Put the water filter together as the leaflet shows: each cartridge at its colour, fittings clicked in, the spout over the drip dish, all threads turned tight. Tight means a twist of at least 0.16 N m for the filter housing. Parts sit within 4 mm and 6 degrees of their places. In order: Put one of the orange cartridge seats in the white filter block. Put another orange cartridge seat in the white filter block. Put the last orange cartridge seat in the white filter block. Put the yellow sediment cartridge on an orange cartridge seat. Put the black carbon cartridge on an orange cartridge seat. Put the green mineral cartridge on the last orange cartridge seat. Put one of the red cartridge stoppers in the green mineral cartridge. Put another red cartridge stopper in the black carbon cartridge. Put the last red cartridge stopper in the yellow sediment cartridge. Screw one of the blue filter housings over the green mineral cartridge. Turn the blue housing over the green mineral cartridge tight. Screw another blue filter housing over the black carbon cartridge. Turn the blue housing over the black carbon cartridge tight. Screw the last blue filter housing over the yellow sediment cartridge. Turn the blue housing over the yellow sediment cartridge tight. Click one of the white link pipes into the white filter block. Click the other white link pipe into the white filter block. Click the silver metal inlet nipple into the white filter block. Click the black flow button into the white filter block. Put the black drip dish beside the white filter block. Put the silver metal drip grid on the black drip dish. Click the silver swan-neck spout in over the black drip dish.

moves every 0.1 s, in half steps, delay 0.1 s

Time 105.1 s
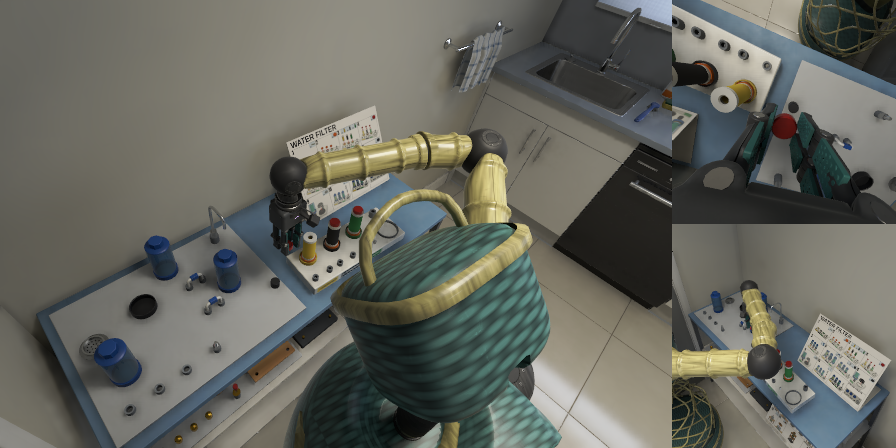C546 R491694416499600499431499428029e610629441

R548500557
R537506543
R527510531
R516512518
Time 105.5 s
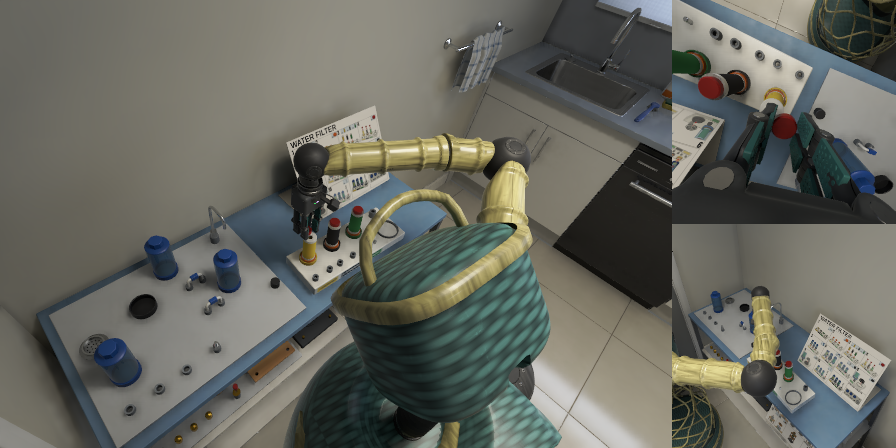C546 R503694430500600499431499428029e623631438

R508512510
R502508504
R500504500
hold
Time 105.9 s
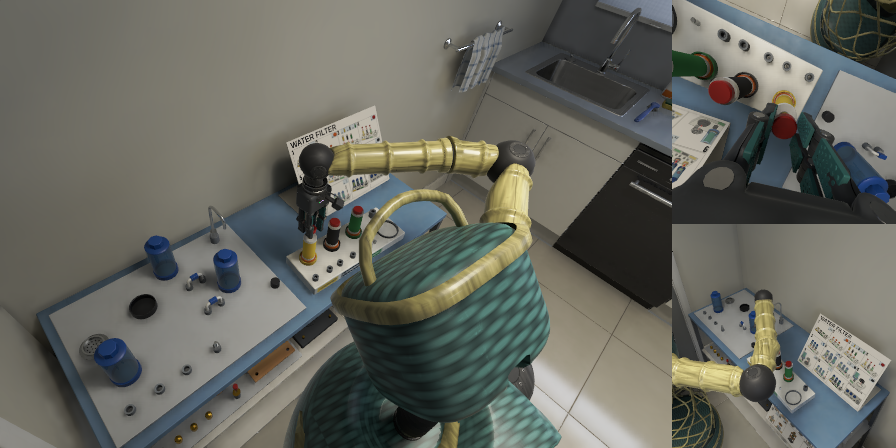C546 R505697433500600500431500428029e626632438

hold
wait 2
R500508500
R500518500
R500522500
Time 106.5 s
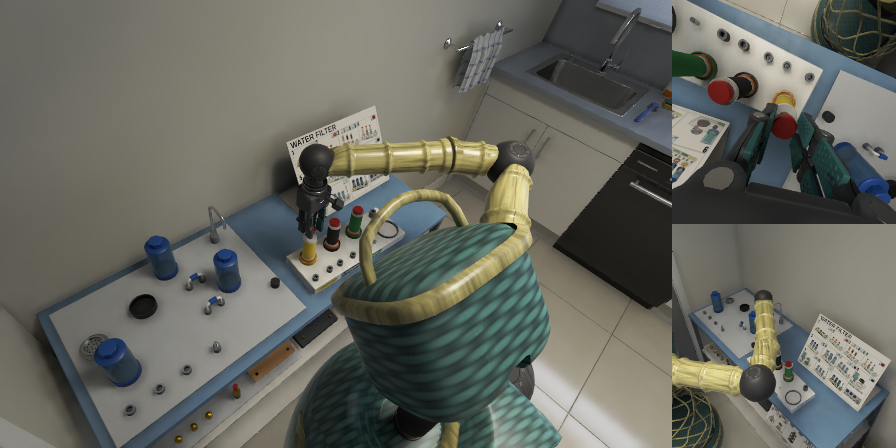C546 R505698433500600500431500428029e626633438

R498520498
R498518498e502512502
R500514500e500514502
R500510500
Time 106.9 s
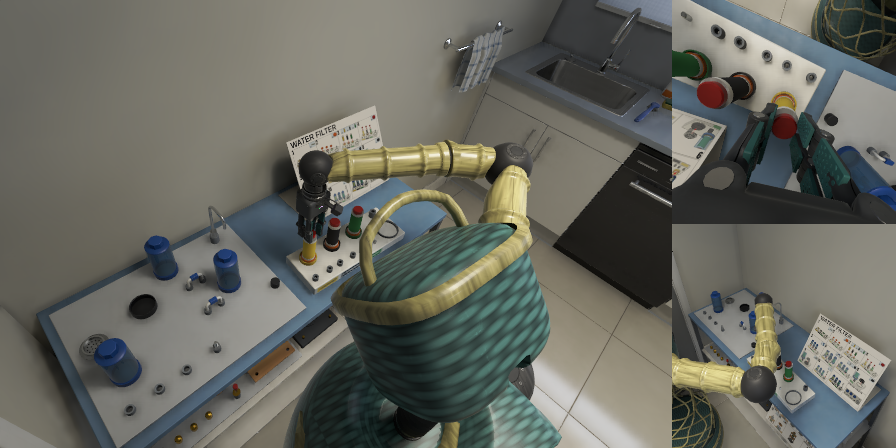C546 R505702432500600500431500428029e626635438

R500506500
hold
hold
R498502500500500500517
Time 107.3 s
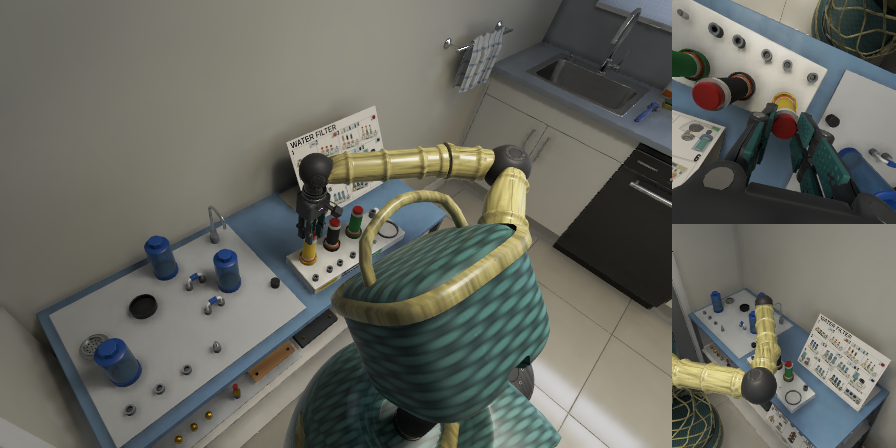C546 R505704433500600500431500428029e626636438

hold
hold
R500498498
R500490498
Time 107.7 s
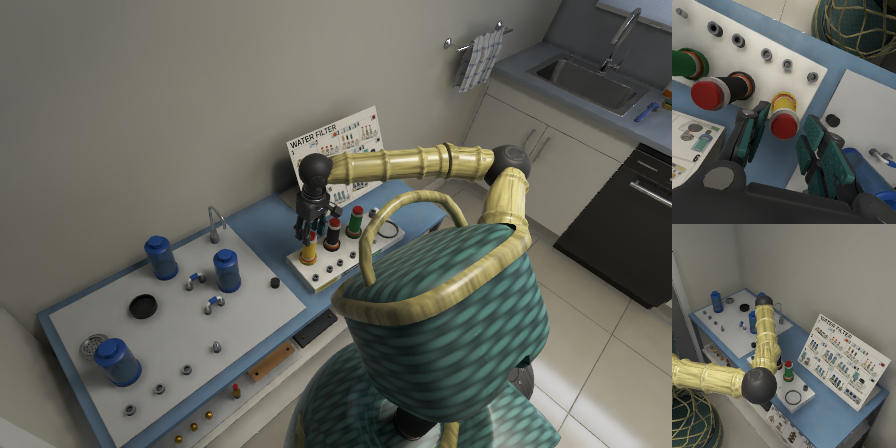C546 R505704433500600500431500428046e626636438

R498478498
R488464496500498500500
R474454489500494500500
R452454481500488500500
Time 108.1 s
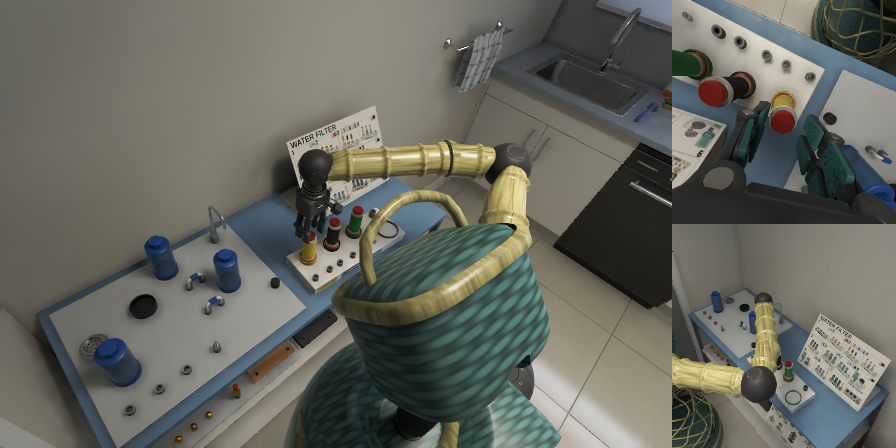C546 R504700432500600500431500427046e625634438

R429458470500482500500
R415468464500480498503e410482518
R409478462502480498500
R405486461500478500504
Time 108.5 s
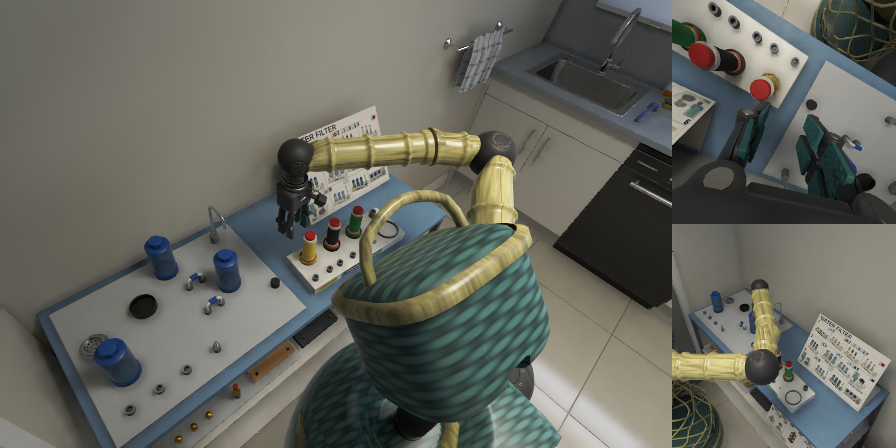C546 R490691426500600500440500420046e610628441

R405488459500478502500
R407494460500478502500
R407498460500480502500
R413502464500480502500e408504498
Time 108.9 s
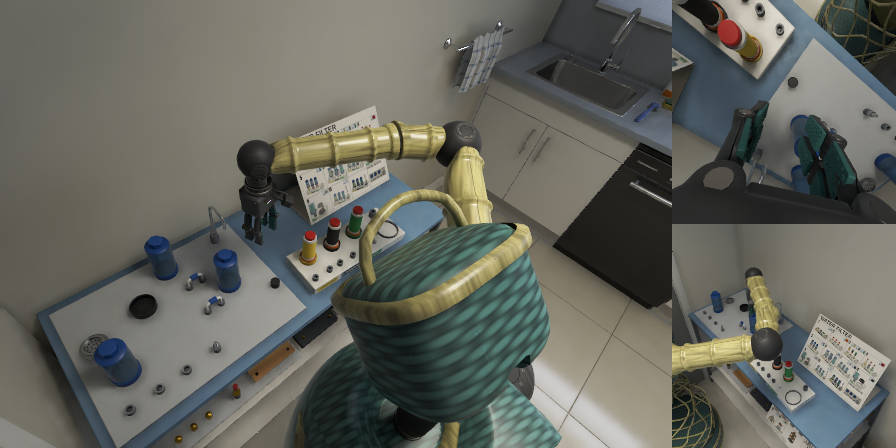C546 R472688418500600500453500412050e588625442

R425506468500482500500e418508496
R441512474500486500500e436510496
R456518483500490502500
R474520489500494502500
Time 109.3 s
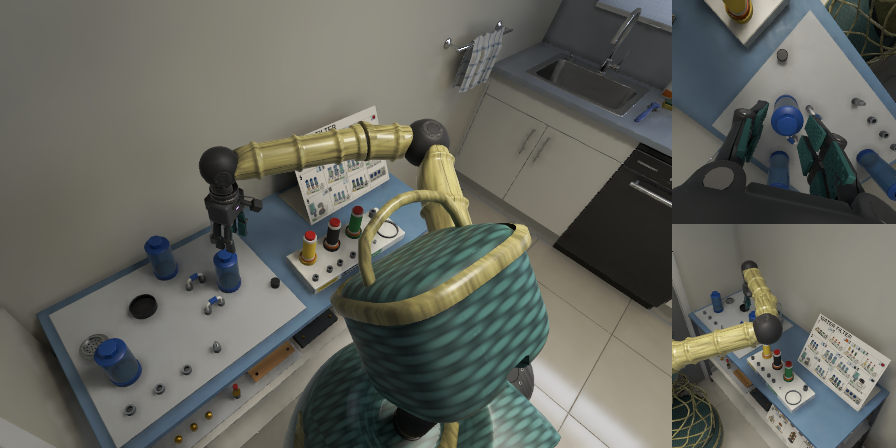C546 R453690410501600500467500406050e569626441

R488516496
R494510498
R498506498
hold
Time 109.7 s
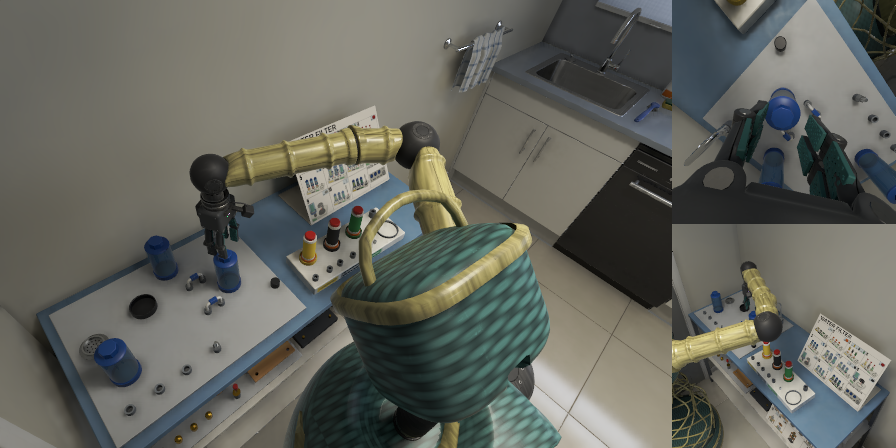C546 R449693409500600500470500405050e565628441

hold
R500500500
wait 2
R498512502
R498522502
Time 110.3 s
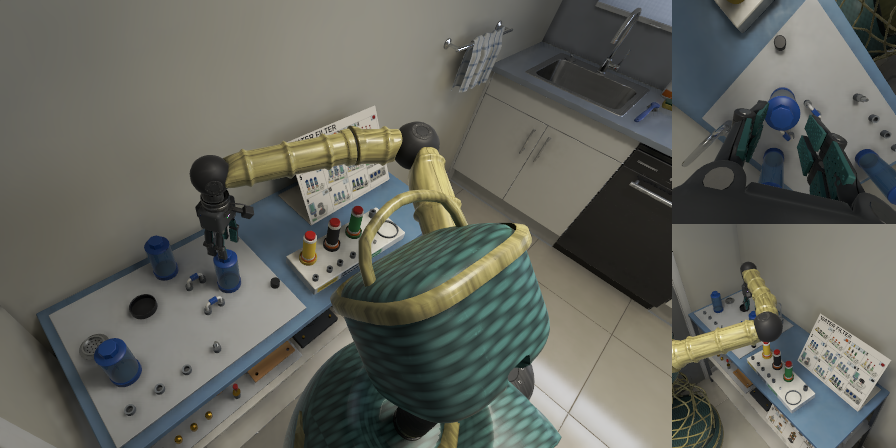C546 R449694409500600500470500405050e565628441

R496528502500502500500
R496526502
R498526502
R500524502
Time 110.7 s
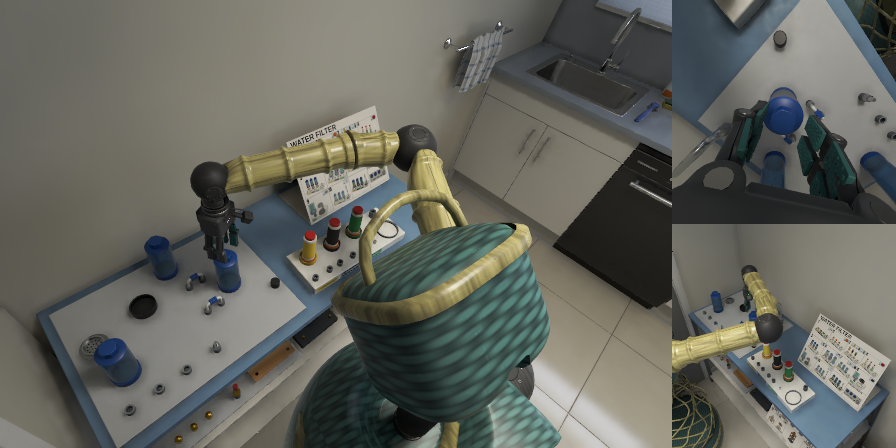C546 R448699409500600500469500405050e564631442

R500520500
R500516498
R500512498
R500506500
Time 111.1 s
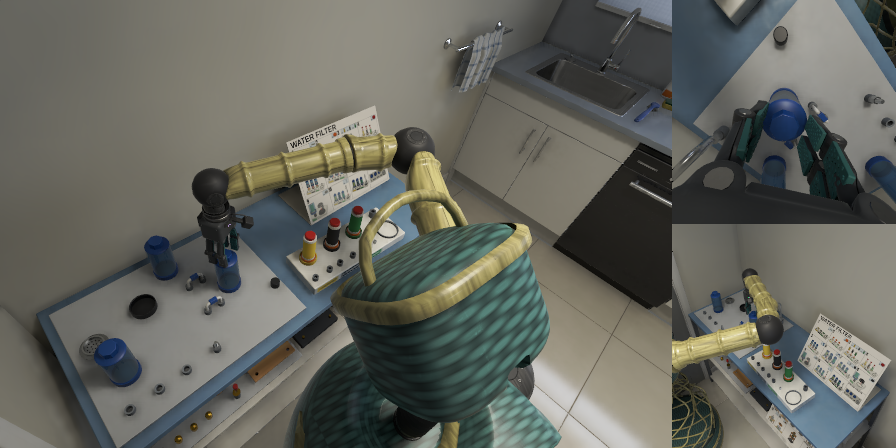C546 R448704409500600500469500405050e564633442

R500502500
R500500500500500500471
hold
hold
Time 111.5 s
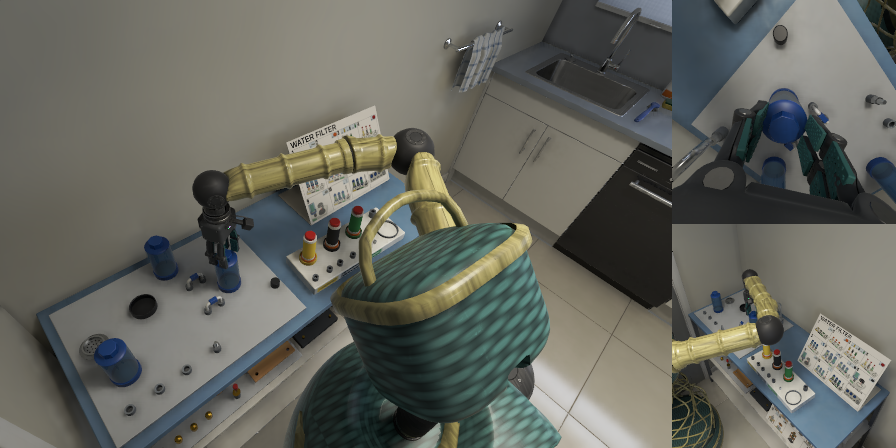C546 R448705409500600500469500405050e564633442

hold
hold
hold
R502486502
R506472506
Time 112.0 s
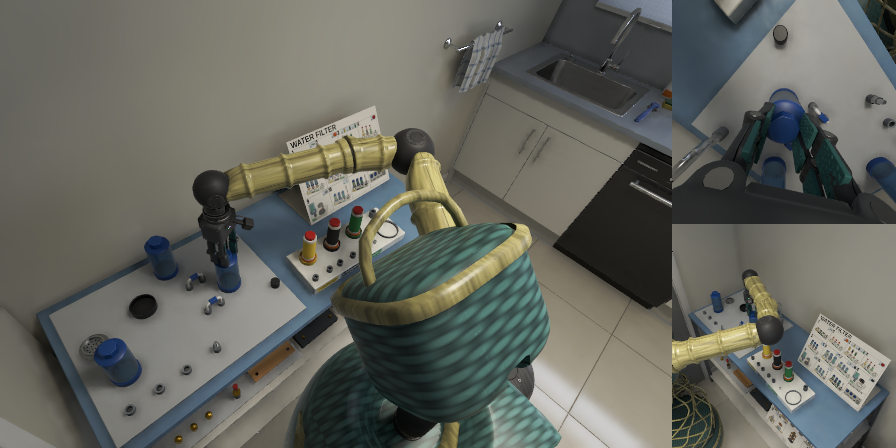C546 R448705409500600500469500405035e564633442

R518458516500502500500
R529450529500506500500
R543444545500508500500
R553442555500508500500
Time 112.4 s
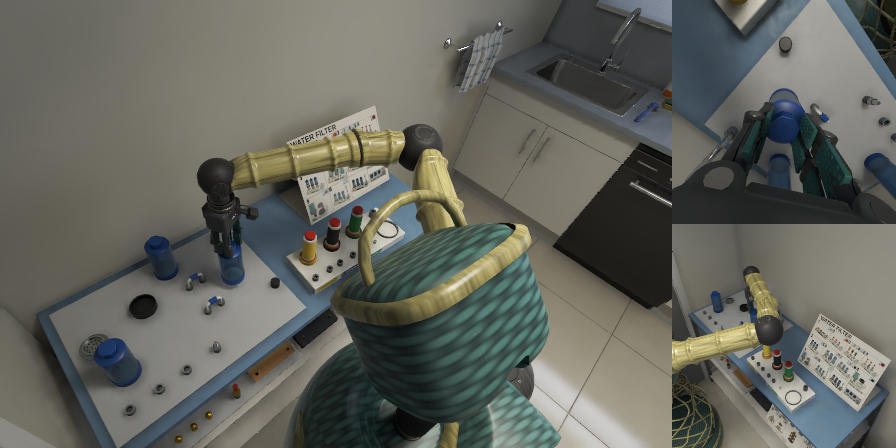C546 R452697413500600500467500406035e569629442

R556440560500508500500e566482500
R558442562500508500500e566484498
R558446562500510498500e566488498
R560446562502510498500e564486496
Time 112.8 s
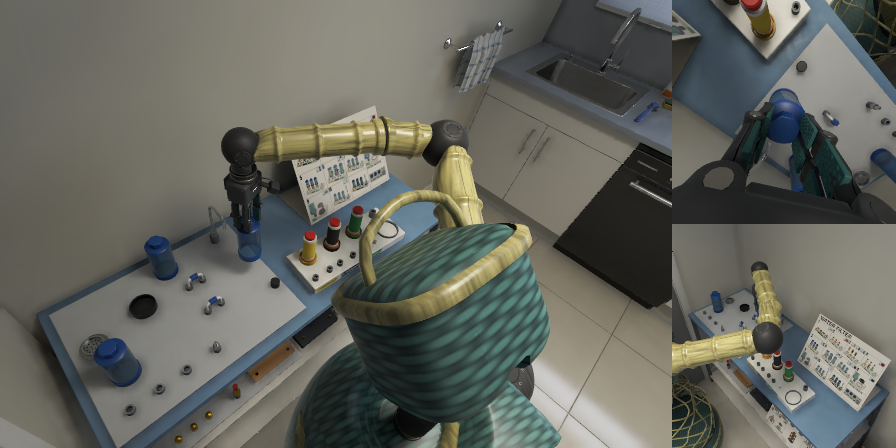C546 R464684426499600500461499408035e584625442

R562450560502508500500e566484492
R566452558500508500500e568486490
R573456554500510498500e568490490
R577458552500510498500
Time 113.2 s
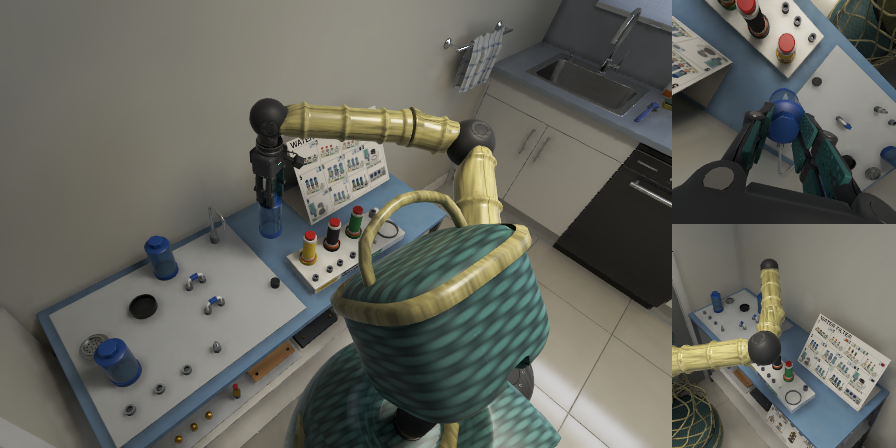C546 R478673440499600500455500411035e599622441

R581464546500508498500
R587466542500508500500
R591472536500510500500
R593478532500510498500
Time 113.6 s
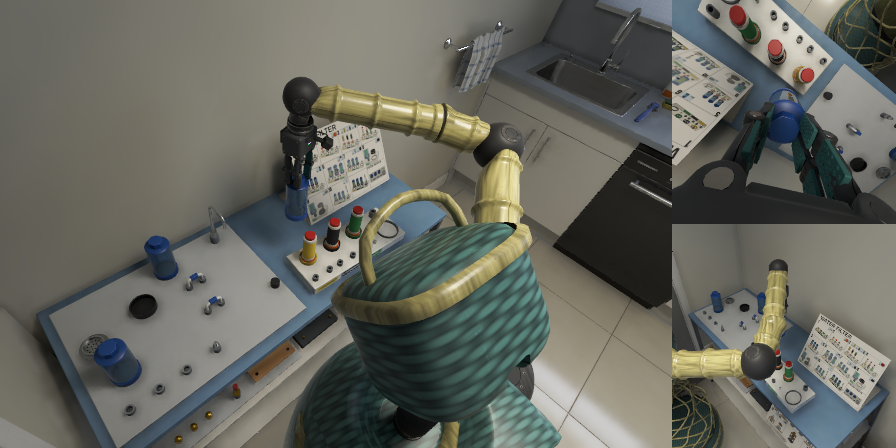C546 R496664451499600500449500414035e616621437

R593484526500508498500
R595488523500508498500e579520476
R599492521500510500500
R596496519500510500500
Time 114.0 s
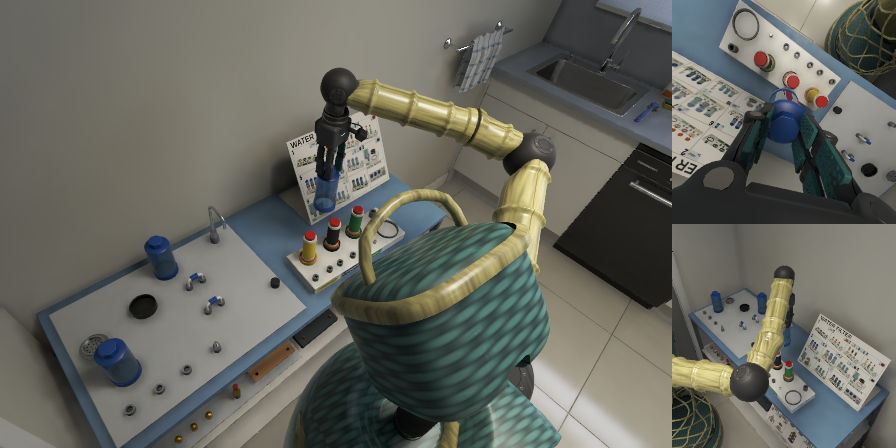C546 R517661457500600500443500418035e634624432

R586500514500508498500
R572504512500506498500
R554510511500504498500
R538514507
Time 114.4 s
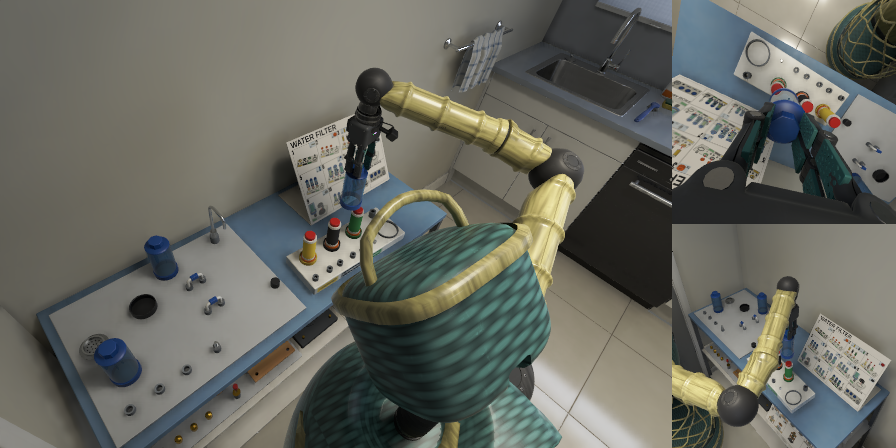C546 R537661461499600500438500422035e650628426

R522514503
R510512500500502500500
R502508500
hold
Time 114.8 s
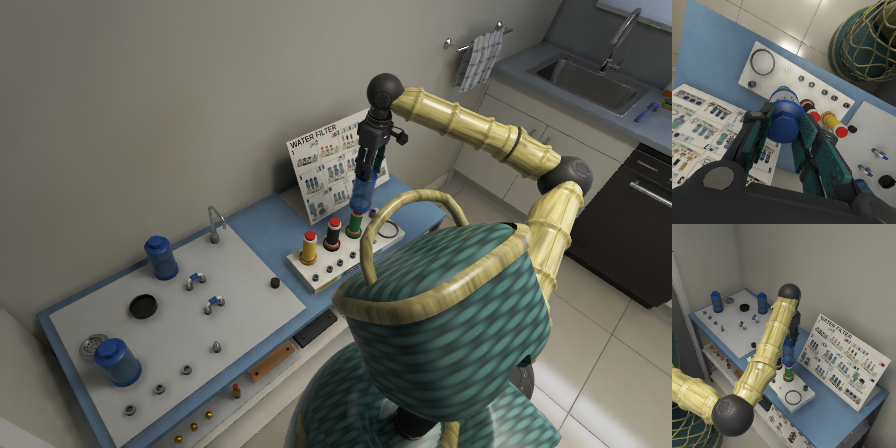C546 R543664462500600500437500423035e655630423

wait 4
R498498498
hold
hold
hold
R498508500500498500500
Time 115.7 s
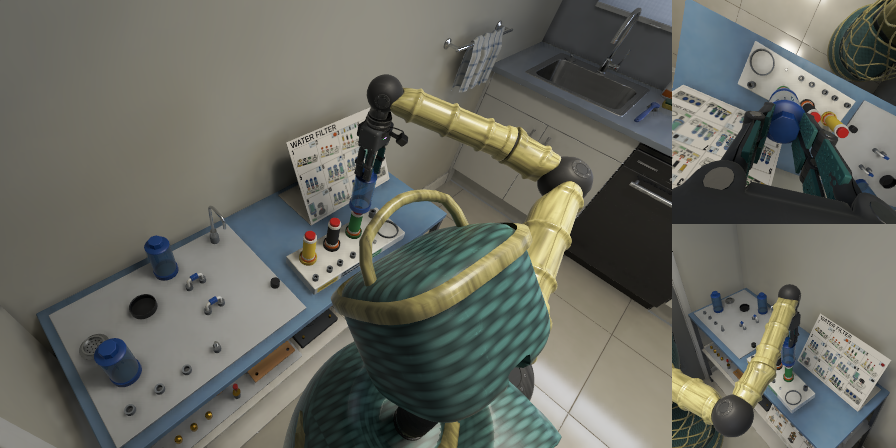C546 R543665462500600500437500423035e655630423

R496520502500496500500
R496530502
R498534500500498500500
R500538498500496500500
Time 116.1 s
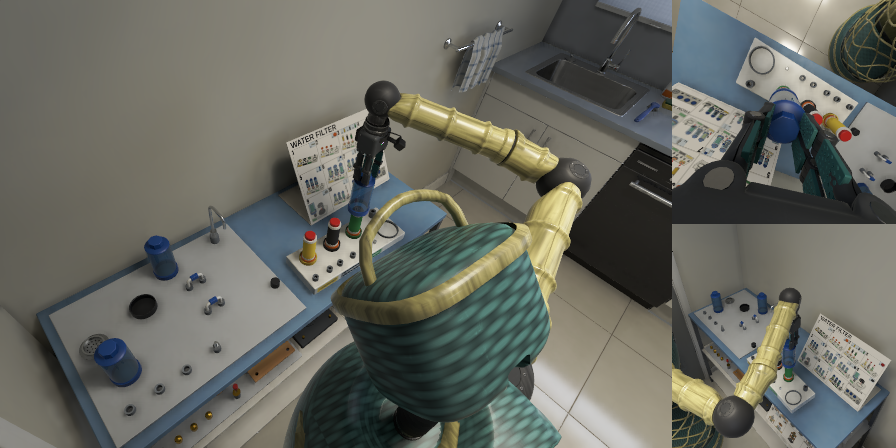C546 R542670463500600500438500422035e655632424

R500542498
R498544498500496500500e506524502
R500542498
R500540500500498500500
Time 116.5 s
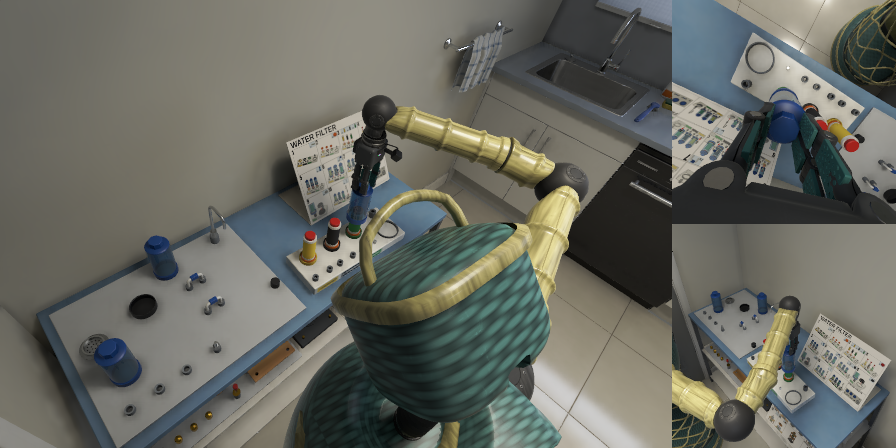C546 R542680463500600500440500420035e656635424

R498536500502496500500
R498536498
R498532498500496500500
R500528498
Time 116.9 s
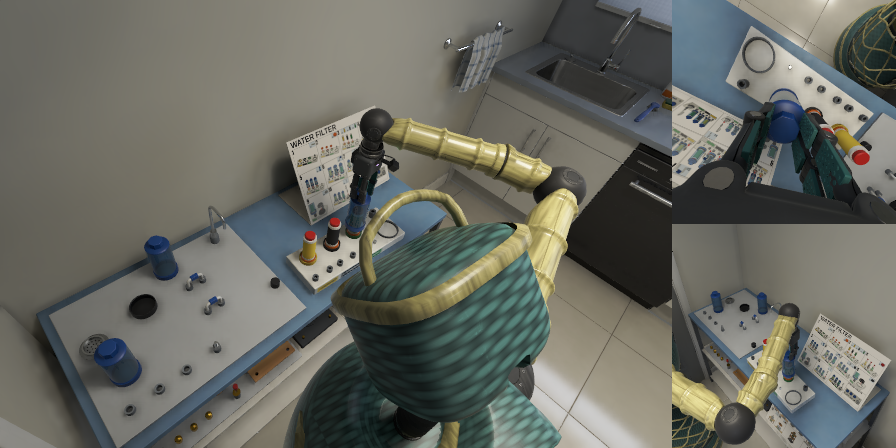C546 R542688463500600500442500418035e657638424

R500526498500498500500
R498522500
R498516500
R500512498
